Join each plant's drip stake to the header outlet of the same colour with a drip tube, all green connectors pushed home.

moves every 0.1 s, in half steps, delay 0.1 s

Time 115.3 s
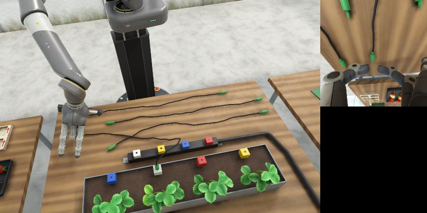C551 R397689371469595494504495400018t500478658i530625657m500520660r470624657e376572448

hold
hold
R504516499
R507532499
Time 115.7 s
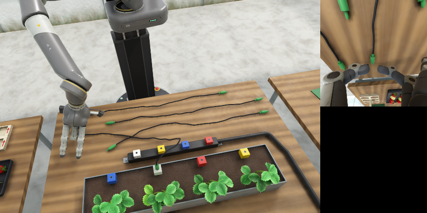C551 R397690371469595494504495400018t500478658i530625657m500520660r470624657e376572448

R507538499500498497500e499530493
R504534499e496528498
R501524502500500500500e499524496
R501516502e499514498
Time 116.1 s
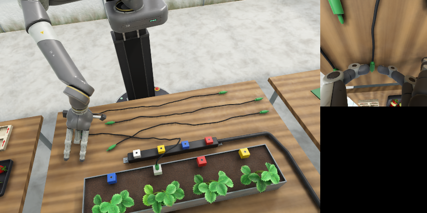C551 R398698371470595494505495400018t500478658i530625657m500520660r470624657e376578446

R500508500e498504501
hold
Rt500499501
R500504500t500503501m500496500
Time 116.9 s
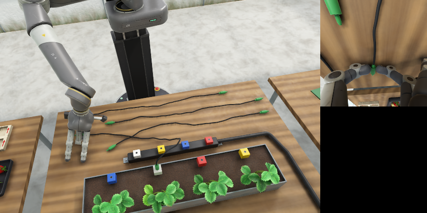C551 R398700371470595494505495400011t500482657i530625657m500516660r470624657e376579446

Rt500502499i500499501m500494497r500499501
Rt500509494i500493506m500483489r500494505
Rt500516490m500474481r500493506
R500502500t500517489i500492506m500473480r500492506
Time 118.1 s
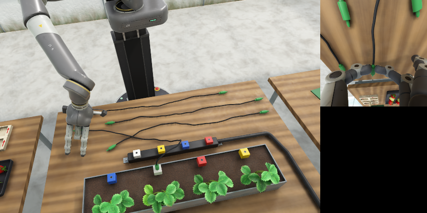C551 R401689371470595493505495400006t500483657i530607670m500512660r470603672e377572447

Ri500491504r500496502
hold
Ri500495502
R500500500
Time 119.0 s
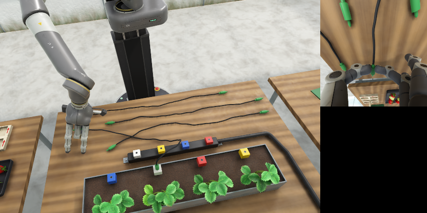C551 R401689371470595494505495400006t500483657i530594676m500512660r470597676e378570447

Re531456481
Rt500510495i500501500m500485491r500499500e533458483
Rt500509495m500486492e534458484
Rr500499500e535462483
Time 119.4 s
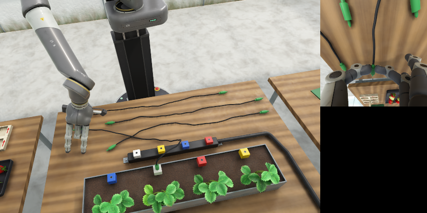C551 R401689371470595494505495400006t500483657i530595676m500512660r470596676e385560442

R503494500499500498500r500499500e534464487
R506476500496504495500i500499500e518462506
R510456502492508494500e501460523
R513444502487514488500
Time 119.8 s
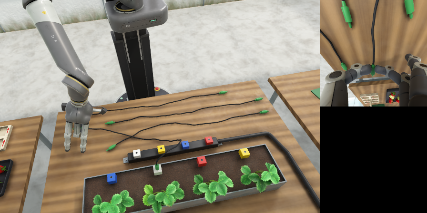C551 R402685371471595492503492400006t500483657i530594676m500512660r470594676e391552441

R514444501482518482500
R517448498479518481500t500510494m500485491
R521450497477520480500t500512493m500482489
R524450498477520480500t500511494i500499500m500483490r500499501
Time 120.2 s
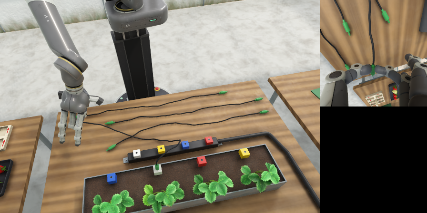C551 R405673371482596481488478403006t500483657i530594676m500512660r470594676e389542450

R526452496477520480500t500509495m500486492
R527454495479520479500r500499500e494472542
R529456494480520480500i500501500e497474539
R532458491479520481500t500511494m500483490r500501499
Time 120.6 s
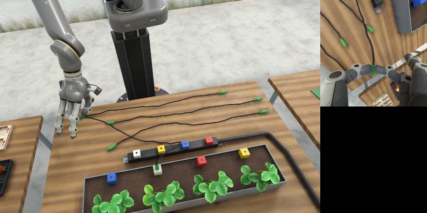C551 R412662370492594467468466411006t500483657i530593676m500512660r470593677e388533460

R536460490477520480500t500510494i500500501m500484491r500500501
R536462490477518480500t500509495i500499500m500486493r500500501
R538464491477518480500t500510494m500485491r500499500e502482524
R539466490477520480500i500501500r500500499e487498525
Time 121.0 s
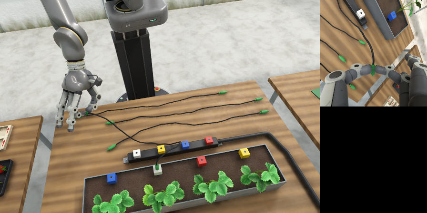C551 R420653367499588452450458424006t500483657i530593677m500512660r470594677e391526467

R541468489477520480500t500509495m500486492r500501499e468520525
R541470486477520480500t500510494i500501500m500485491e457534521
R542472485477520480500t500512493m500482489e449548515
R547476484477520480500t500514492m500479487
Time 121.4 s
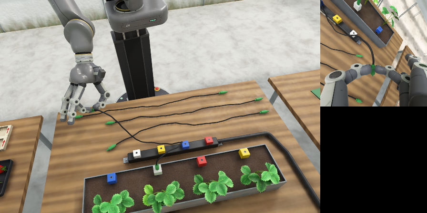C551 R429646364503578438433455440006t500483657i530595677m500512660r470594676e386529471

R548478482476520481500t500515490m500476484
R547482481476520481500t500517489m500473482
R550486481477520480500t500519487m500471479
R551492480477520480500e467598462
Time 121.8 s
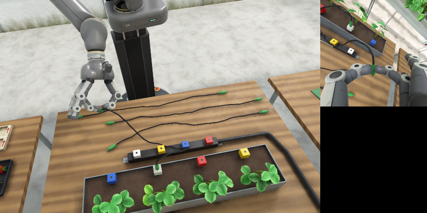C551 R440641360503566425419458459006t500484657i530594677m500512660r470594676e375544470

R550496478476520481500t500520487m500470479
R551502477476520481500
R551510477477520480500
R549520477477520480500
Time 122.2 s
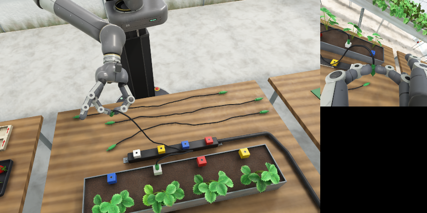C551 R451640355500552414408466480005t500484657i530594677m500513660r470594676e371564460

R544528475476520481500e519628439
R540534476476520481500
R533542477477522480500
R526548478477522480500
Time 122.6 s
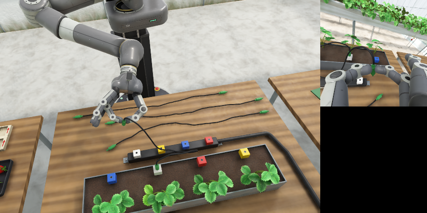C551 R460646349493537407402478499005t500484657i530594677m500513660r470594676e375590447

R519552479476520481500
R514556483476520481500
R511562482479518484500
R507574484484512487500
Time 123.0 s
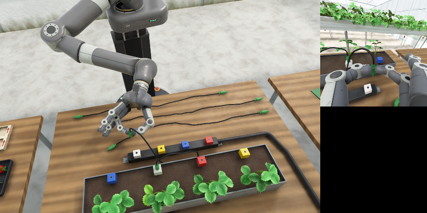C551 R464658345482523404402495518005t500484657i530594677m500513660r470594676e384617441

R504578486491508492500e532540488
R501564492t500518488i500499500m500471480e524506479
R500544494e514496485
R499524498t500517489m500473482r500499500
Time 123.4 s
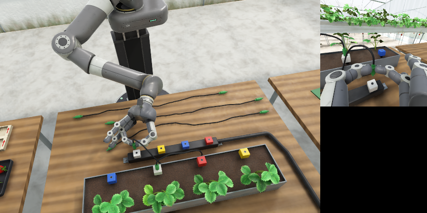C551 R464672342478517404403501523005t500484657i530594677m500513660r470594676e391627439

R498512501t500514491i500498501m500478486r500497501
R500504500t500510494i500496502m500483491r500496502
Rt500509494i500498501m500485492r500498501
Ri500501500r500501500
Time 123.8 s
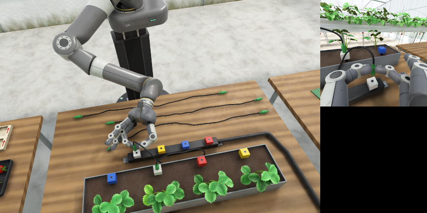C551 R464675342478518404403501523006t500484658i530591678m500513661r470591677e392627438

Ri500503499
R500500500
R501506502e503496495
R503512503499500498500i500501499r500502499e508496491
R503516503e506500495
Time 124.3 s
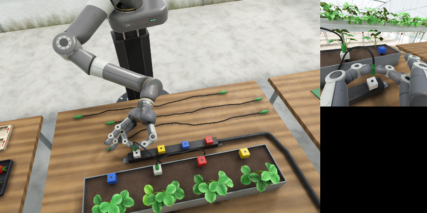C551 R464675342478518404403501523006t500484657i530593677m500513661r470593677e393627438

R501516502e505502496
R498514501e505496493
R500514500e506494492
R500512500e506498495
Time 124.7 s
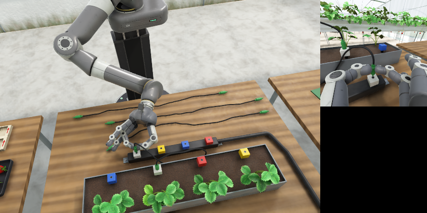C551 R465679342478517404403501523006t500484657i530594676m500513661r470594676e394627436

R500510500
R500510500
R500512500t500511494m500483491
Rt500513492i500501500m500480488
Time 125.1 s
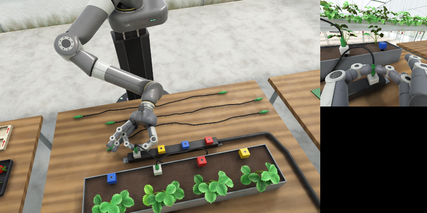C551 R465681342478517404403501523006t500484657i530594676m500513661r470594676e395627436

Rt500514491m500477486
Rt500516490m500474484
Rt500518488m500472481
Rt500520487m500469478
R499512498e505496493
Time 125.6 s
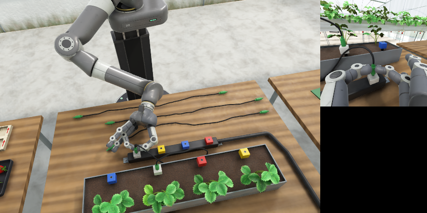C551 R465681342478517404403501523005t500484657i530595676m500512661r470594676e395627436

R499516498e506490489
R499518498
R498518501
R498522501
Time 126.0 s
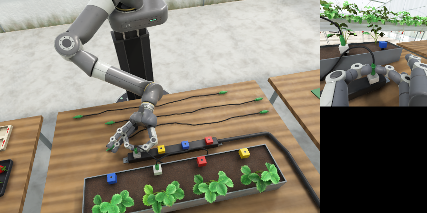C551 R465682342478517404403501522005t500484657i530595676m500513661r470594676e396625434

R498524501t500519488m500469477
R498526501
R498528501
hold
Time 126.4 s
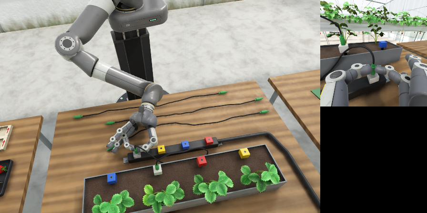C551 R464683342478517404403502523005t500484658i530595676m500512661r470594676e396626434

R500520503
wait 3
R501514502
R500508500
R500502500
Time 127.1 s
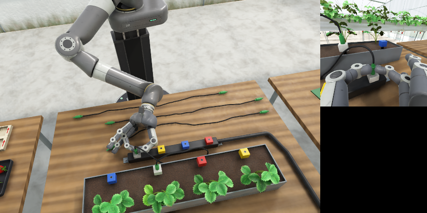C551 R464683342478517404403501523005t500484658i530595676m500512661r470594676e396626434

R500498500
R500498500
Rt500518488i500499500m500471478r500499500
R500498500t500515491i500496501m500475483r500496502
Rt500512493i500494502m500480487r500493503
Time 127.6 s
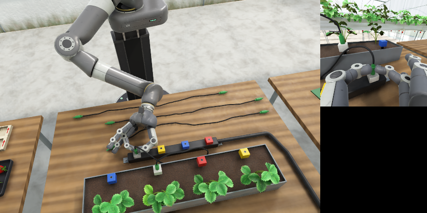C551 R464683342478518404403501523005t500484658i530594676m500512661r470594676e396626434

Rt500509495i500496502m500484491r500496502
Rt500510494i500500501m500483489r500501500
R500500500t500505497i500501499m500491495r500502499
R498502501t500501500i500501499m500499500
R500504503t500498500m500501500
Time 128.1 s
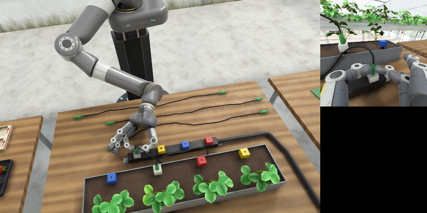C551 R464683342478517404403501523006t500484658i530591678m500512661r470591678e396626434

Rt500497500m500502500
Rt500496499m500503499
Rt500492499i500510496m500509499r500509496
Rt500494500i500521489m500508500r500517491
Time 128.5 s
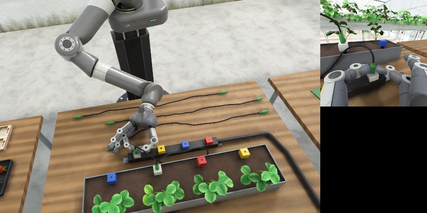C551 R464684342478517404403501523011t500481658i530591677m500515661r470591678e396626434

Rt500497500i500518490m500505500r500522488
Ri500516490r500520488
Ri500513491r500516489
R502498509i500511492r500510492
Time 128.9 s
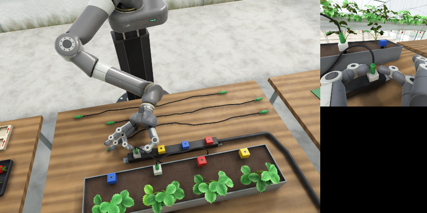C551 R464684342478517404403501523023t500476657i530611667m500522661r470614666e396626434

R505494527i500508493r500506495
R509484545i500505496
R513470558r500502498e486500512
R514452556507500499500t500501500e481484508
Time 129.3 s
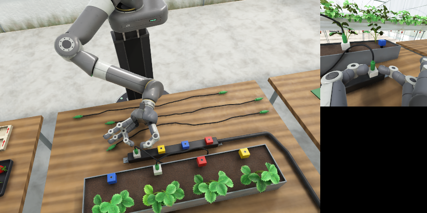C551 R466682348478518404403501522023t500476658i530623658m500522661r470624658e394628437

R512434548520500496500
R507420536529500494500r500503497e468462512
R505414525533500493500e474452504
R506422516529500494500e482456500
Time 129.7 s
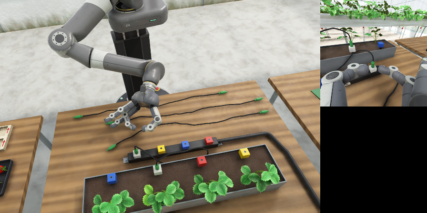C551 R468668359479531407402501522022t500476657i530625657m500522661r470622660e388622439

R503436510522500495500e490472501
R502458506513502497500e497486497
R501482502e499492496
Re500498497
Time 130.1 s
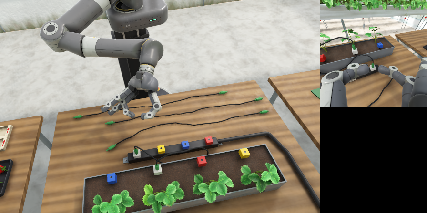C551 R469655362481547414403501523022t500476657i530625657m500522661r470622659e385615439

R499500498500500500500
hold
R500498500
R506494510m500498499r500502498
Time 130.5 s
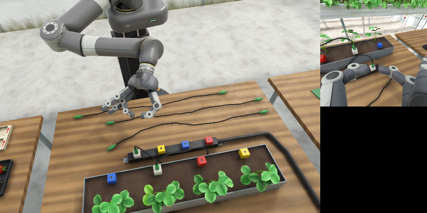C551 R469655362481547414403501523022t500476657i530624657m500522661r470622659e385614439

R513486528502500499500t500503499i500498502m500494497r500500499
R531480545505504496500t500501500i500500499m500498499r500502498e522546495
R550480555511510491500t500503499i500498502m500495498r500501499e554558474
R566484552515514487500t500500501i500502498m500502502r500505496e573528447
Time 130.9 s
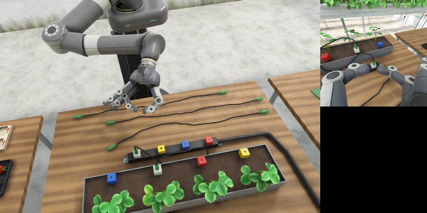C551 R472652368481549415403502524017t500478657i530623658m500518659r470619662e388619438

R569490541514516485500i500504496e578484431
R568492534514514485500i500503497e577432424
R576496530517516486500i500504497m500501500r500504496e581400420
R589496529520518483500r500503497e598400427
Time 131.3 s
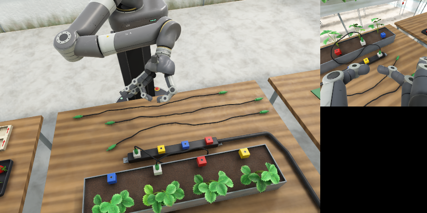C551 R486649378478560423406510534018t500478658i530622660m500520660r470622659e403616425

R599500529523520480500i500502498e601398440
R600502527523520480500r500504496e601394452
R599504523521518479500
R602506520523518478500
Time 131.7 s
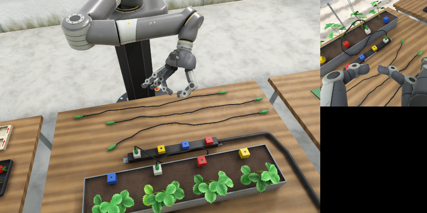C551 R507650384477573436415516550019t500478658i530625657m500520660r470622659e426592411

R601508516523518478500e578496486
R601510513523518478500e573516490
R601512513523518478500e570528493
R600514512521518479500e568532497
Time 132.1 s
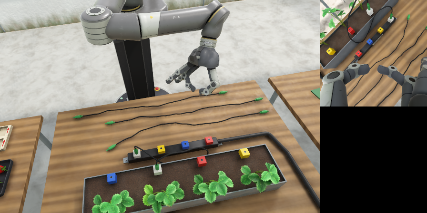C551 R529652389481586453426519565019t500478658i530624657m500520660r470622659e445589408

R598516510520518477500e567540501
R600514509520518477500e564538503
R599518507520518477500e562542508
R599520507520518477500e562542510
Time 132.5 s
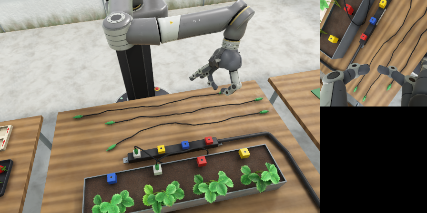C551 R552655392489595470440518578019t500478658i530624657m500520660r470622659e461595408

R597520506520518477500e560544514
R597524506520518477500e560546517
R598526503519518476500e558540519
R596530504519518476500e555540521
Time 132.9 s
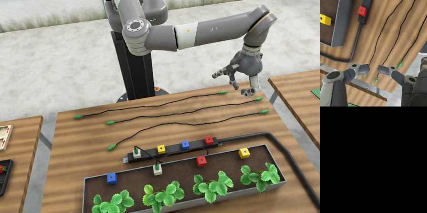C551 R574659394501599487455512588019t500478658i530624657m500520660r470622659e476603411

R595532503519518476500e552538524
R592538503520518477500e553540528
R585550501519520479500
R577564500517520477500
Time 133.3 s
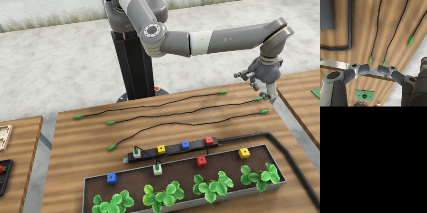C551 R596666396515599502469503595019t500478658i530624657m500520660r470622659e490610417

R555576500513514481500
R529584496507508486500e507554520
R512578495502504490500
R502564496
